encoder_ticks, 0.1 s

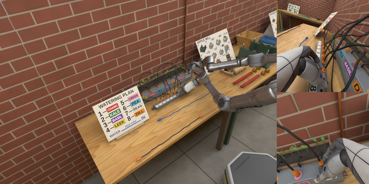R joints 62 17 -65 44 34 -22 102, 905 -19 95, 27 69 -67, 92 -39 -4, 4, tips 17 34 122, 19 59 123, 7 49 68, -11 47 60. L joints 41 0 -25 52 -38 -89 158, 784 209 56, 74 19 -65, 28 -96 4, 2, tips 18 -38 122, 19 -63 123, 7 -48 67, -11 -46 60. Torso joints 763. Base. Camera -101 1099 1003, 70 -39 -60, -56 -82 -12
2751,2240,1308,2548,2432,1793,3212,4,17,34,122,19,59,123,7,49,68,-11,47,60,2511,2049,1760,2645,1613,1036,3843,2,18,-38,122,19,-63,123,7,-48,67,-11,-46,60,763,0,0,2048

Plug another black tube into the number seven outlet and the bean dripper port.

2751,2239,1308,2546,2433,1794,3211,0,22,50,116,22,45,115,7,48,67,-11,47,60,2511,2049,1760,2644,1613,1036,3844,0,21,-56,114,23,-46,113,7,-48,67,-11,-46,60,763,0,0,2048
